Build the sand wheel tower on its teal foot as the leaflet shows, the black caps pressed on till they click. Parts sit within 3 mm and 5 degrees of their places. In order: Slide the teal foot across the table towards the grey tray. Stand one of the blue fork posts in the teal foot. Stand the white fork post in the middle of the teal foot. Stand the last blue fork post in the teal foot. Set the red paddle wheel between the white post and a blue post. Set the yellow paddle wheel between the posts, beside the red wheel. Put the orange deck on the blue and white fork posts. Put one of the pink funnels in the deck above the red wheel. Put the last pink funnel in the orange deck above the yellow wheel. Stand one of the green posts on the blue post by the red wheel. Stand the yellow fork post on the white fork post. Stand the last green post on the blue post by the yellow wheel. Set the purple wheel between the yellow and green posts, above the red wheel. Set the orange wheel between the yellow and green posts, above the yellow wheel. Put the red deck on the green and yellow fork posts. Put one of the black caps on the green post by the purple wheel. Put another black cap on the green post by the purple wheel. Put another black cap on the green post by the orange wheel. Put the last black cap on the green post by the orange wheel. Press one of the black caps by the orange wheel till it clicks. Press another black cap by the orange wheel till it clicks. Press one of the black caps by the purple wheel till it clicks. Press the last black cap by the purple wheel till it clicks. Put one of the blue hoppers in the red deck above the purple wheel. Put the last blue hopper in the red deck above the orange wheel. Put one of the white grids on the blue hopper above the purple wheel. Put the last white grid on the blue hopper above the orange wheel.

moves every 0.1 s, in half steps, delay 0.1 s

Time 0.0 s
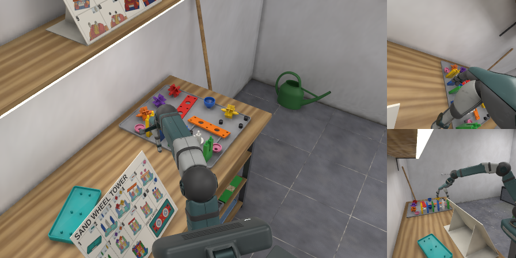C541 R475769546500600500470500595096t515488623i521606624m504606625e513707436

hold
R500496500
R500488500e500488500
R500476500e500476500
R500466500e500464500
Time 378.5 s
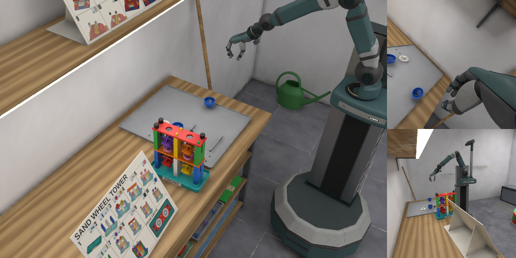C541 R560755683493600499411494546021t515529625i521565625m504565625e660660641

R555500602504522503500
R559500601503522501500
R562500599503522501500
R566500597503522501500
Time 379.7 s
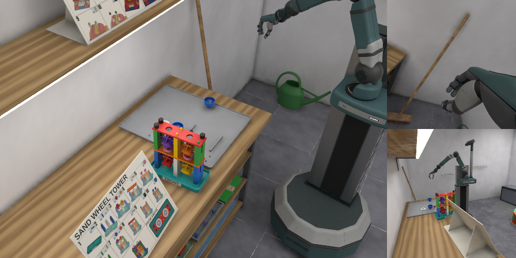C541 R603755740490599507443488582021t515529625i521565625m504565625e673659655

R525500521502506499500
R511500508
hold
hold
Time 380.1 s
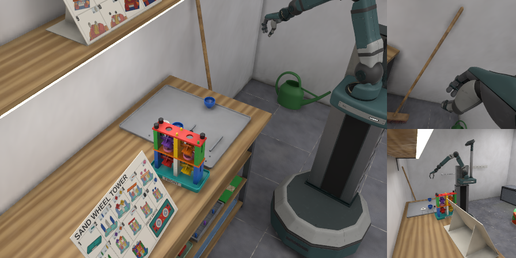C541 R606755742490599508445488583021t515529625i521565625m504565625e674659656

hold
hold
R500498500
hold
R500498500
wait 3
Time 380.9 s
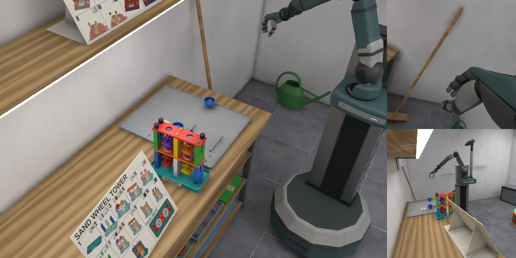C541 R606754742490599508445488583021t515529625i521565625m504565625e674659656

B502500501
B507500501
B515500503
B524500505
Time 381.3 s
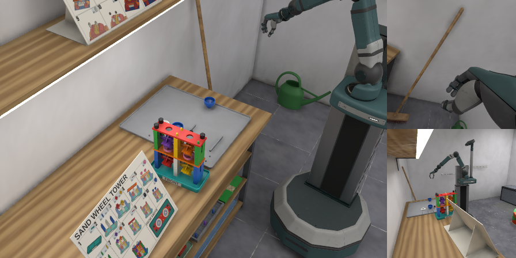C541 R605754741490599508445488583021t515529625i521565625m504565625e674659655

B533500507
B540500508
B546501509
B552501510
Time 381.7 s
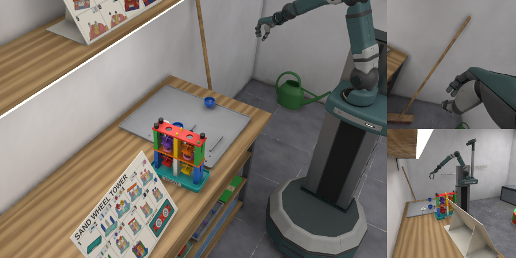C541 R595754728490599508444488582021t515529625i521565625m504565625e665659644

B558501510
B563501509
B567501511
B570501511
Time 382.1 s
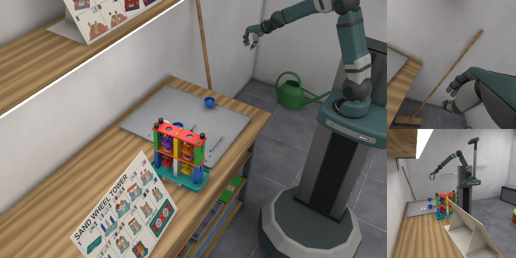C541 R576754704490599508441488580021t515529625i521565625m504565625e651659624

B572501511
B573501511
B573501511
B571501511
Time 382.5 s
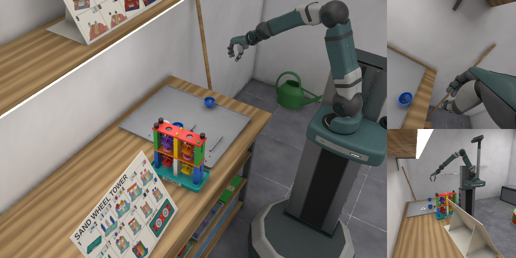C541 R553754671489599507438488578021t515529625i521565625m504565625e629659591

B569501511
B567501511
B563501510
B558500509
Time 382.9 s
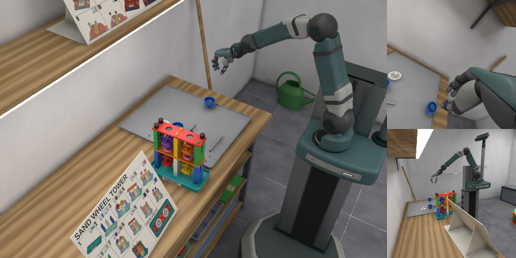C541 R537754646489599507436488576021t515529625i521565625m504565625e616659571

B553500508
B547500508
B540500508
B532500506
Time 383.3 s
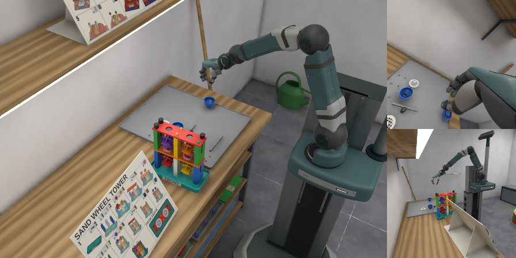C541 R523754623489599507434488574021t515529625i521565625m504565625e602659547

R501500502 B524500505
B516500503
B508500501
hold
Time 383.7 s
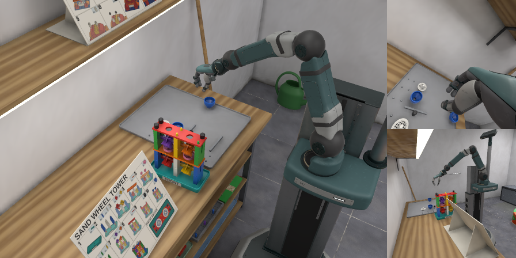C541 R518754615489599507433488573021t515529625i521565625m504565625e599659541

hold
hold
hold
hold
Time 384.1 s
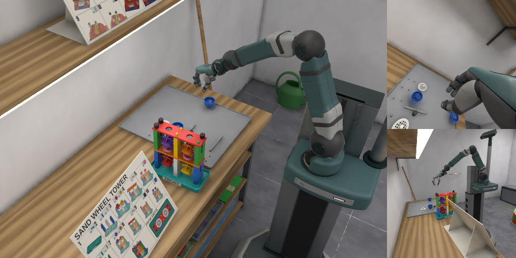C541 R518754615489599507433488573021t515529625i521565625m504565625e598659540

hold
R497520503500500500500t500495499i500505500m500505500
R493544504
R489570505
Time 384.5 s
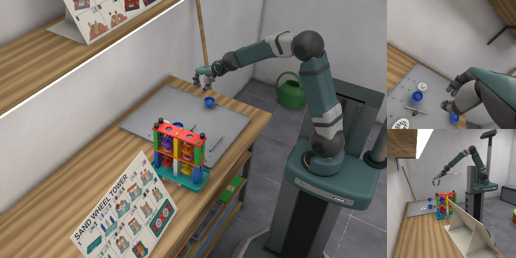C541 R517759616489599507433488573028t515525624i521569625m504568625e596660542

R486586508
R486598508500498500500
R484602509
R484602509
